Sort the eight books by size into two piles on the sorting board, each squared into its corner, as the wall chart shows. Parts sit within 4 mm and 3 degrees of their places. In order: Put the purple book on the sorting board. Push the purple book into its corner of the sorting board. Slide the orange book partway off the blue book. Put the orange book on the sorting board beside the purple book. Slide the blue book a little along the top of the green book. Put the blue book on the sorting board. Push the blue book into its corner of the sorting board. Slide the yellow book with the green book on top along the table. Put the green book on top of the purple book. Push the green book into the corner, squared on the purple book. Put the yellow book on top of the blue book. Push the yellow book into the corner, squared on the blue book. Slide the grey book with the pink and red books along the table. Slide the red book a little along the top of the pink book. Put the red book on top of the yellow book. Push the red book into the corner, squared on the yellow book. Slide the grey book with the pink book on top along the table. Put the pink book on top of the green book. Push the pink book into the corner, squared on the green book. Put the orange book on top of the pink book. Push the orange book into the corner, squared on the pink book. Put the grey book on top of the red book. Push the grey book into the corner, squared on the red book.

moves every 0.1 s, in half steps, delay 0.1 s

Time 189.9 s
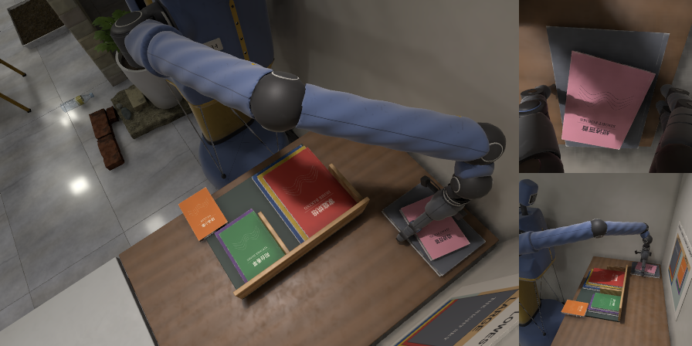C564 R600744321500600500585500553152t500397670i515601671m485602671e497634355

hold
hold
Rt500504503i500497502m500496503
Rt500512507i500489507m500488507
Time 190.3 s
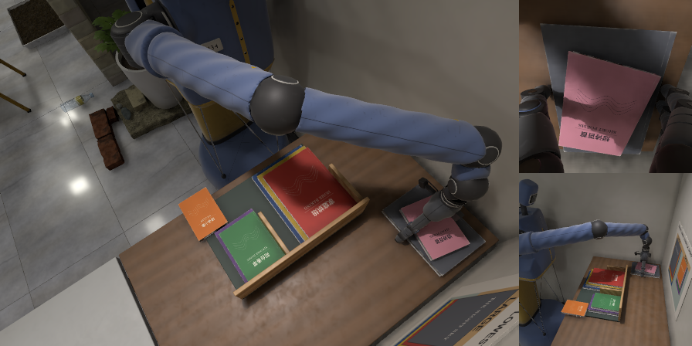C564 R600746321500600500585500553152t500397670i515601671m485602671e496635354

Rt500512506
R499498502t500510504i500489505m500494503
Rt500502501i500498501
Rt500511505i500491503m500489504
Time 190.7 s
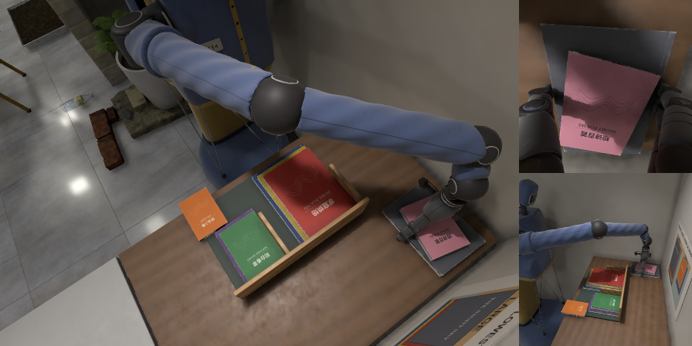C564 R600746321500600500585500553152t500404674i515595676m485595676e496635354

Rt500522508i500484506m500481507
Rt500526508i500480506m500478507
R498500506t500528509i500479507m500477508
R491500518
R481500534
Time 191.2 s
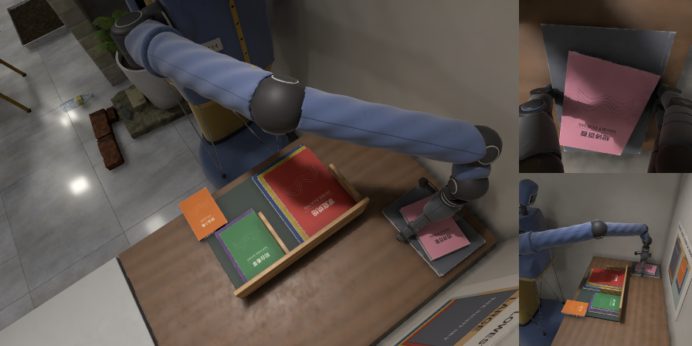C564 R600746321500600500585500553152t500405675i515593676m485594676e496635354

R466500557
R455500575
R451500582e456482464
R452500580e464484472
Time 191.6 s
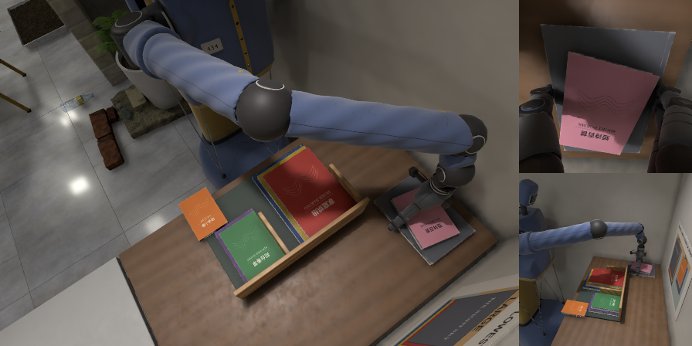C564 R593746333500600499585500553152t500405675i515593676m485593676e486629345

R452500580e466492472
R454500581e469496475
R454502581e473498478
R452502580e476498481
